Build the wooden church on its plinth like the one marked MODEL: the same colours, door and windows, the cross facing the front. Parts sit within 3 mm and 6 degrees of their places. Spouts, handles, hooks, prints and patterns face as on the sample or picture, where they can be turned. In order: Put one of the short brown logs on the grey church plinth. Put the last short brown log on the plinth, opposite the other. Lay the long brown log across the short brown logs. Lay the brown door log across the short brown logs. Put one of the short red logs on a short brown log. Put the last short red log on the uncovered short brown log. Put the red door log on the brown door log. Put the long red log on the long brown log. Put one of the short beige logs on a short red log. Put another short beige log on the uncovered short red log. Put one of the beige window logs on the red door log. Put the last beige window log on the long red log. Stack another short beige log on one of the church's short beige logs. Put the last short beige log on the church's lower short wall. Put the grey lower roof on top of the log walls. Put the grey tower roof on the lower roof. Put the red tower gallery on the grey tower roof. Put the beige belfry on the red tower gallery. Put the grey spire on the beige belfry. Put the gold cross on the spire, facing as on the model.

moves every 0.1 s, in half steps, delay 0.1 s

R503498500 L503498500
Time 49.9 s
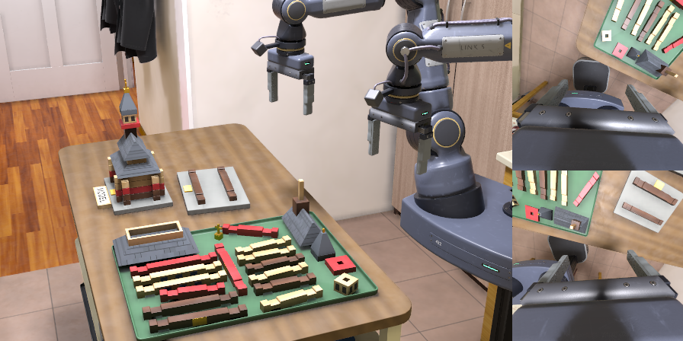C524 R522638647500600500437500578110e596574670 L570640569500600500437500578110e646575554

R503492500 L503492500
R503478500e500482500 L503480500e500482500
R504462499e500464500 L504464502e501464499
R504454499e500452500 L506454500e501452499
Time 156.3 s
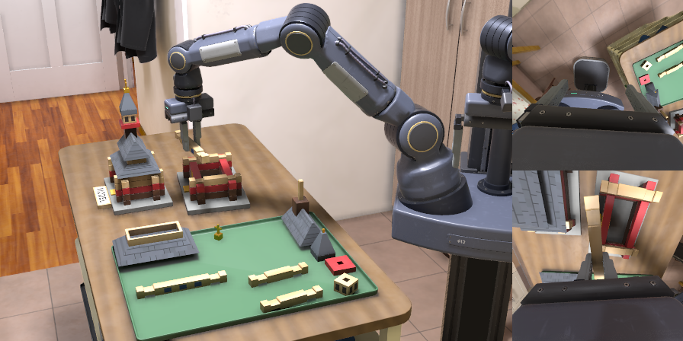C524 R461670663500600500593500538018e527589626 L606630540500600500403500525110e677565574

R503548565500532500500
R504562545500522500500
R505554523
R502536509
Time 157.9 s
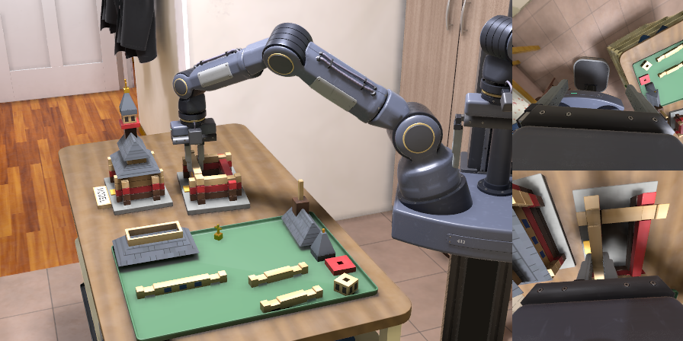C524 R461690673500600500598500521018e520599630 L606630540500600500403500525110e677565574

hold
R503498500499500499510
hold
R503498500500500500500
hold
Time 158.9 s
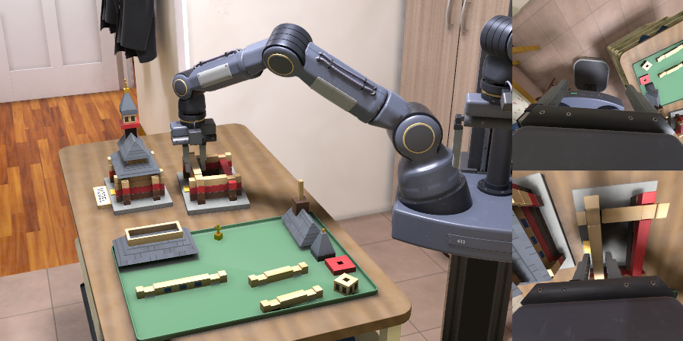C524 R461690672500600500598500521028e520599630 L606630540500600500403500525110e677565574

R501468499
R502452485500494500500
R504446466500484500500
R504452442500474500500
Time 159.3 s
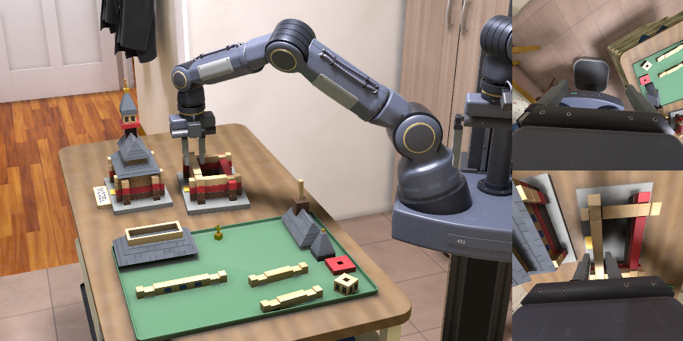C524 R461682669500600500597500526028e523595629 L606630540500600500403500525110e677565574

R505464422500466500500
R503480412500462500500
R503488412500462500500
R503494412500462500500
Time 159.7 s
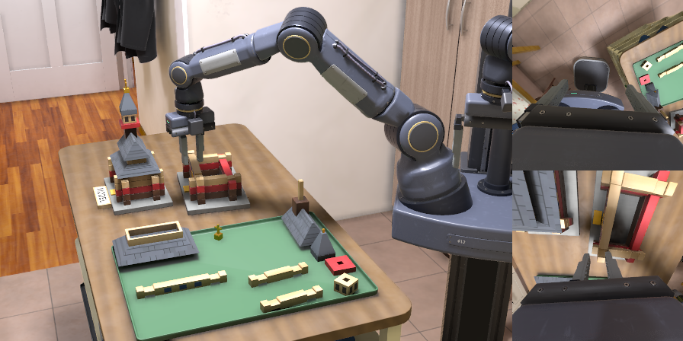C524 R462677652500600500587500549028e528588623 L606631540500600500403500525110e677565574

R503498412499462499500
R503500412500460500500
R505504414500462500500
R505504414500462500500
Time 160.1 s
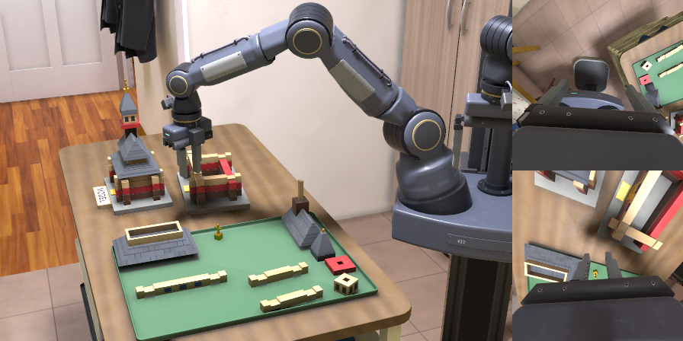C524 R462677634500600501570500571028e531585618 L606631540500600500403500525110e676565574

R503506412499462499500
R503506415500462500500
R503508412499460501500
R503510412499460501500
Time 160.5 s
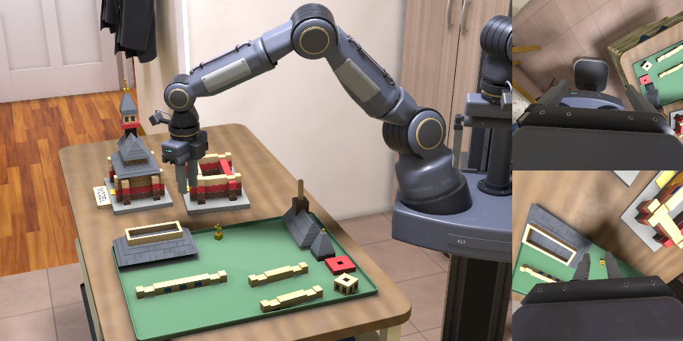C524 R462679616500600500548500588028e532585613 L606631540500600500403500525110e677565574

R503512412500462500500
R503514412500462500500
R503516412500462500500
R503516412500462500500
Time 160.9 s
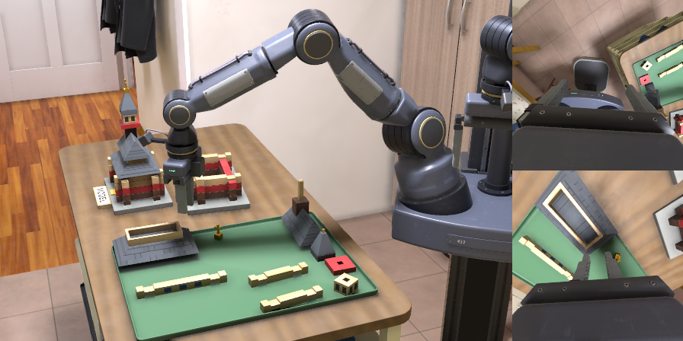C524 R462681600500600500525500597028e532587609 L606630540500600500403500525110e677565574

R503518415500462500500
R503520415499462501500
R505524414497462500500
R503526412500462500500
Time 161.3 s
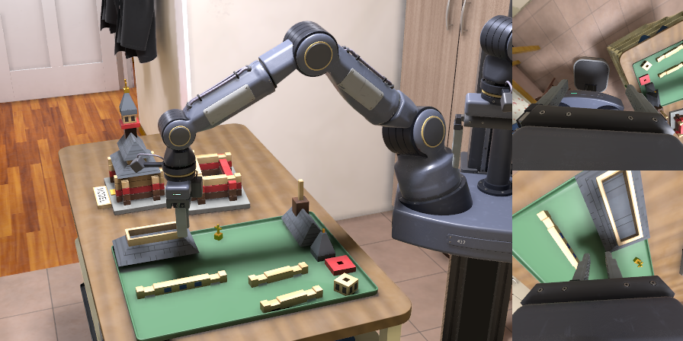C524 R462686582500600500498500600028e530591602 L606630540500600500403500525110e677565574

R502530417500462500500
R503538427499468501500
R504542442499474501500
R504538466500484500500
